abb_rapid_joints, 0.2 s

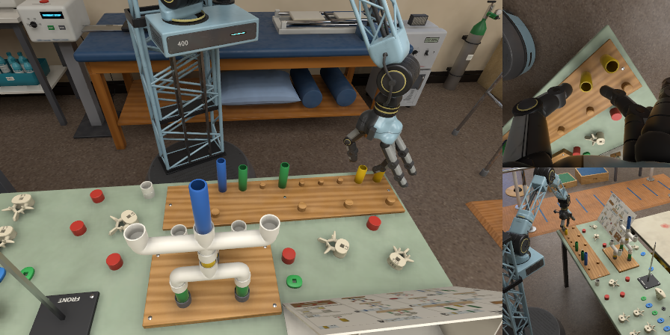R joints -22 54 2 90 -3 36 4, 738 289 815, 1 -1 -100, 93 38 0, 49, tips 0 -37 176, 30 125 156, 0 35 178, -30 121 160. Torso joints 536. Base. Camera 1156 -356 1421, -63 37 -69, 49 87 2
MoveAbsJ [-21.8,53.7,2.1,89.9,-3.5,36.3,3.6], vmax, fine, tool0;
g_MoveTo 48.9;
Set_thumb [0.0,-37.1,175.8];
Set_index [30.3,125.1,156.4];
Set_middle [0.0,35.1,178.4];
Set_ring [-30.3,120.9,160.4];
Set_torso [536.2];
Set_base [0.0,0.0,0.0];

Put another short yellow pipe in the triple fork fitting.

MoveAbsJ [-21.7,53.6,2.2,90.0,-3.5,36.1,3.5], vmax, fine, tool0;
g_MoveTo 49.0;
Set_thumb [0.0,-37.2,175.8];
Set_index [30.3,125.2,156.3];
Set_middle [0.0,35.2,178.4];
Set_ring [-30.3,125.5,155.9];
Set_base [0.2,0.0,0.0];
